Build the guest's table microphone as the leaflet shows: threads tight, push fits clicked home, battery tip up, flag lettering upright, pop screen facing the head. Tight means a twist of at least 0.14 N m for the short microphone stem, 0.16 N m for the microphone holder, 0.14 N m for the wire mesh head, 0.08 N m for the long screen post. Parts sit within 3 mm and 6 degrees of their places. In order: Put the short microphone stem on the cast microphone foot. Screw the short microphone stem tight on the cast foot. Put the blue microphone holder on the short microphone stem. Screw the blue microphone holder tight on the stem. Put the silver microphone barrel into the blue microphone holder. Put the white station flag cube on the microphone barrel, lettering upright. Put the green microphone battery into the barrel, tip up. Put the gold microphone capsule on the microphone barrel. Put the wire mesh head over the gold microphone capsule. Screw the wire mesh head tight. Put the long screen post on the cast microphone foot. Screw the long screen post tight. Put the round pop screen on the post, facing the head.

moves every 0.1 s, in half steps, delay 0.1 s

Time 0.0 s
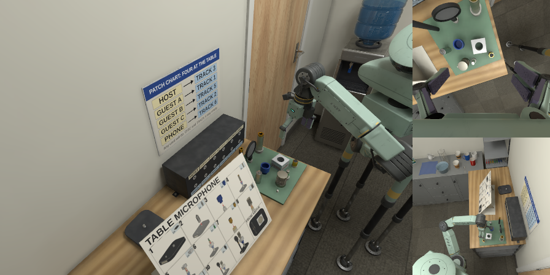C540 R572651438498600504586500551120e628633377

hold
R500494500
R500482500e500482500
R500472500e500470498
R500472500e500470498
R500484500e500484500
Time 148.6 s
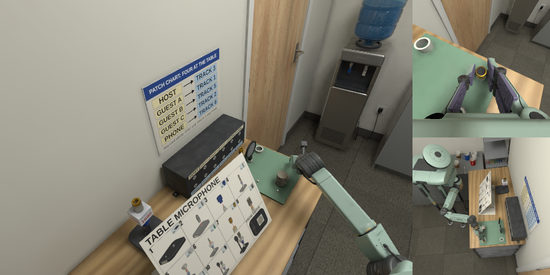C540 R583695441512567573599500484022e611683318

hold
hold
R500496500500500500490
R500478500
R498460499
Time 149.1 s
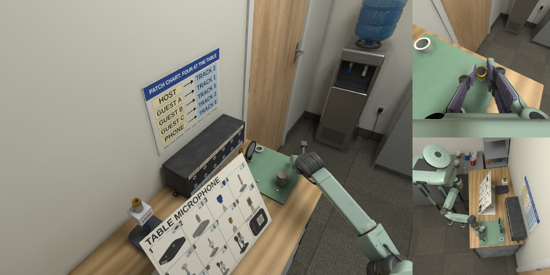C540 R583695441512567573599500484021e611683318

R488456497500496500500
R474460496500492500500
R454446494500486500500
R438432489500482500500
R427424484500480500500
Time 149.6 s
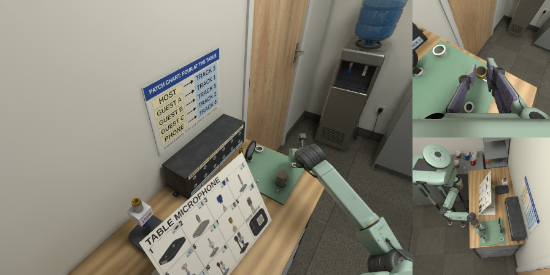C540 R577683440508567574599500490021e611676320

R423422484500478500500
R422428481500478500500
R419428479500478500500
R415434477500480500500
R416438475500480500500
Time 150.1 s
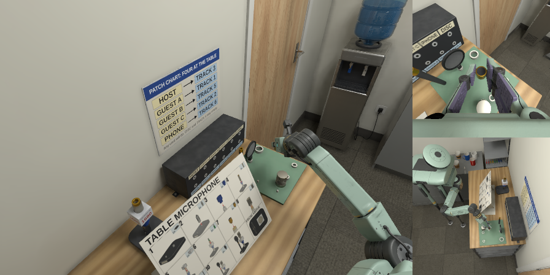C540 R556663435493567574600500510021e607665325

R411440472500480500500
R411444469500480500500
R410452466500480500500
R407454464500480500500
R406460462499480502500
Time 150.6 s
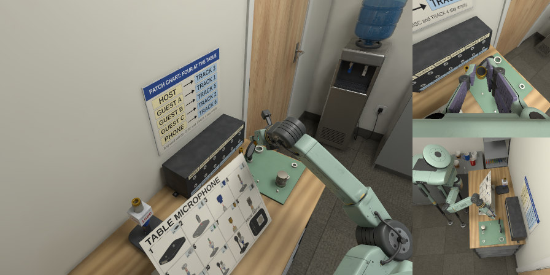C540 R532647427480567572596499528021e600655331

R405464459499482502500
R406470457500482500500
R406474454500482500500e464484527
R403478451500482500500
R405484449500482500500
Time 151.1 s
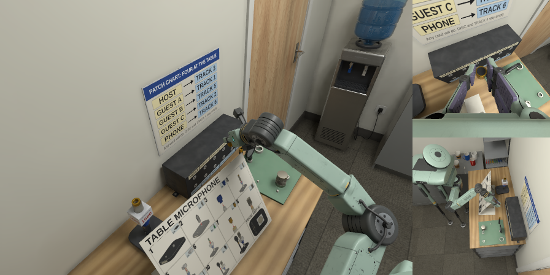C540 R506637415467567567590500544021e591648338

R406488447502482501500
R407490445501482503500
R407494445499482502500
R406498443500482500500
R405504440500482500500
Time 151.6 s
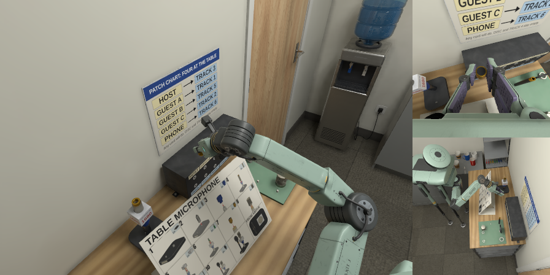C540 R482634402457566561582500557021e580643344

R412506441500484500500
R411508439500484500500
R412512437499484502500
R415514436499484502500
R415516436500484500500
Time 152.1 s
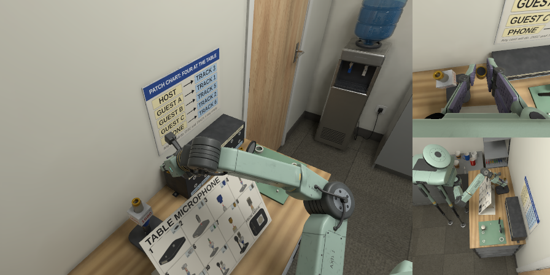C540 R454636383448567553571500570021e566638349

R418518436500486500500e440492516
R421520438500486500500e440498516
R440516453500488500500e448512519
R459510467499492502500e454524520
R480504483e473520513
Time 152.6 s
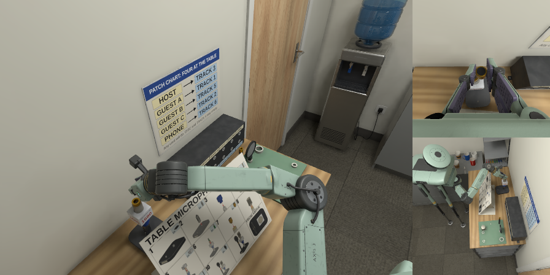C540 R433641366442567546561499579021e550637353

hold
R500500500
hold
hold
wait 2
R502510501
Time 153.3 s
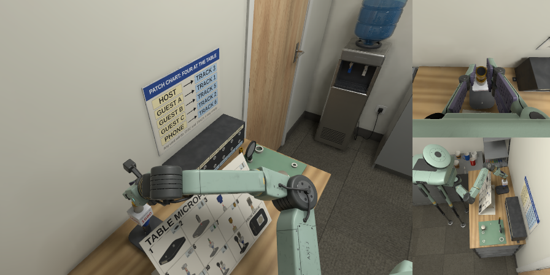C540 R431642364441567545560500580021e547639355

R502522501
R500526500
R500524500
R500522500
R500520500
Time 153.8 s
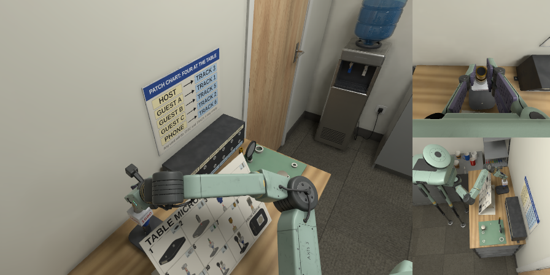C540 R431647364440567545560500580021e548642356

R500522500
R499526502
R499526502
hold
R499518502
